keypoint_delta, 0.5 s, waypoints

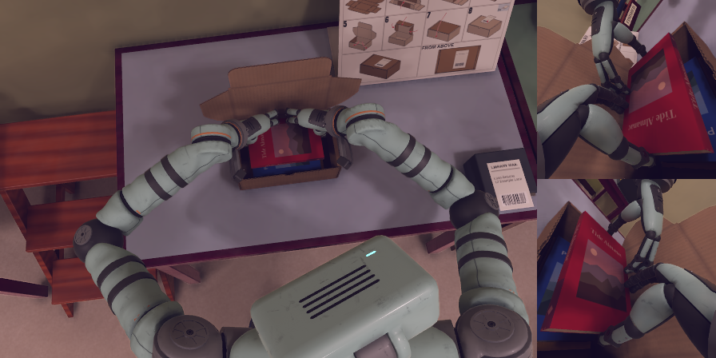R 55 969 442, -8 97 25, -91 -18 38, 70, tips 12 -3 104, 17 80 106, 4 80 105. L -48 967 429, 2 96 26, -79 18 -59, 71, tips 12 3 104, 18 -80 105, 4 -81 105. Base. Camera 1084, -3 95 31, 100 3 0

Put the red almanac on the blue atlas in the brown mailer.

R499520501484498506513503495t506513501m500500500 L502521502512498508487503490t506486501i500500500m500500500 B500500500
